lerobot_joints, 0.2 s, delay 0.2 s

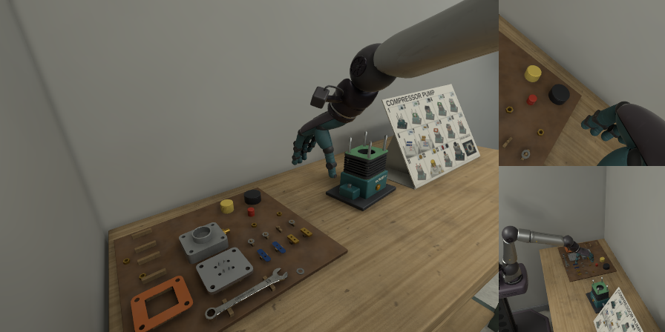R joints 56 21 50 95 -6 36 -13, 572 -88 180, -2 4 -100, 100 8 -1, 96, tips 15 -8 124, 21 102 125, 4 102 125, -13 103 121, -28 102 104. Torso joints 594. Base. Camera 177 278 417, 82 -41 -40, -48 -87 -9
{"j1.pos": 56.0, "j2.pos": 20.8, "j3.pos": 49.8, "j4.pos": 95.0, "j5.pos": -6.1, "j6.pos": 36.5, "j7.pos": -13.4, "grip.pos": 100, "thumb_x.pos": 15.1, "thumb_y.pos": -8.5, "thumb_z.pos": 123.8, "index_x.pos": 20.7, "index_y.pos": 102.4, "index_z.pos": 125.3, "middle_x.pos": 3.8, "middle_y.pos": 102.3, "middle_z.pos": 125.3, "ring_x.pos": -13.0, "ring_y.pos": 103.0, "ring_z.pos": 121.5, "little_x.pos": -28.3, "little_y.pos": 101.9, "little_z.pos": 103.6, "t1.pos": 593.8, "forward.pos": 0.0, "left.pos": 0.0, "turn_left.pos": 0.0}

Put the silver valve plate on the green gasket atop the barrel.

{"j1.pos": 36.9, "j2.pos": 13.7, "j3.pos": 42.4, "j4.pos": 105.7, "j5.pos": -15.4, "j6.pos": 27.9, "j7.pos": 9.9, "grip.pos": 100, "thumb_x.pos": 15.1, "thumb_y.pos": -9.2, "thumb_z.pos": 124.0, "index_x.pos": 20.6, "index_y.pos": 103.0, "index_z.pos": 124.6, "middle_x.pos": 3.9, "middle_y.pos": 102.5, "middle_z.pos": 125.3, "ring_x.pos": -13.0, "ring_y.pos": 103.2, "ring_z.pos": 121.4, "little_x.pos": -27.8, "little_y.pos": 101.9, "little_z.pos": 103.6, "t1.pos": 593.8, "forward.pos": 0.0, "left.pos": 0.0, "turn_left.pos": 0.0}
